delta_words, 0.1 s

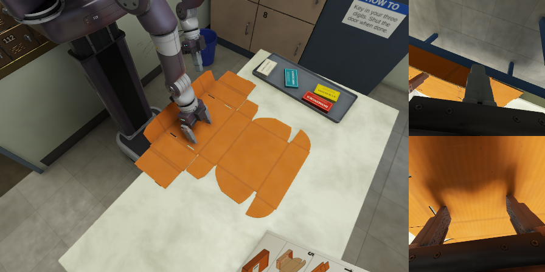R -23 701 437, 29 94 -19, 54 0 84, 93. L -31 661 730, 19 87 -45, 59 27 76, 0. Base. Camera 1519, -1 86 51, 100 1 0

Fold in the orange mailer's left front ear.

R left 1 down 8 tipaway 0 open 1 L right 1 down 1 near 1 tipaway 0 B500500500
